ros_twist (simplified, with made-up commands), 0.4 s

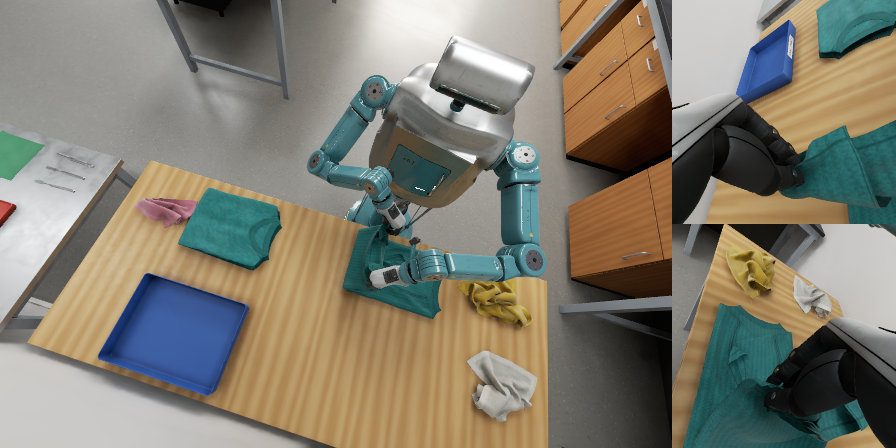R 349 14 1022, 0 0 -100, 27 96 0, 2, tips 14 36 125, 22 53 126, 4 54 126. L 547 63 1032, 0 0 -100, -70 72 0, 0, tips 14 -35 125, 21 -50 125, 4 -50 126. Base. Camera 765 -36 1887, -35 -12 -93, -50 86 7

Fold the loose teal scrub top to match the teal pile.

right_twist: {linear: {x: 0.000, y: 0.000, z: 0.000}, angular: {x: 0.00, y: 0.00, z: 0.00}}
right_gripper: {position: 0.000}
right_thumb: {thumb_x: 0.000, thumb_y: 0.000, thumb_z: 0.000}
right_index: {index_x: 0.000, index_y: 0.000, index_z: 0.000}
right_middle: {middle_x: 0.000, middle_y: 0.000, middle_z: 0.000}
left_twist: {linear: {x: 0.000, y: 0.000, z: 0.000}, angular: {x: 0.00, y: 0.00, z: 0.00}}
left_gripper: {position: 0.000}
left_thumb: {thumb_x: 0.000, thumb_y: 0.000, thumb_z: 0.000}
left_index: {index_x: 0.000, index_y: 0.000, index_z: 0.000}
left_middle: {middle_x: 0.000, middle_y: 0.000, middle_z: 0.000}
cmd_vel: {linear: {x: -0.030, y: 0.119}, angular: {z: 0.004}}
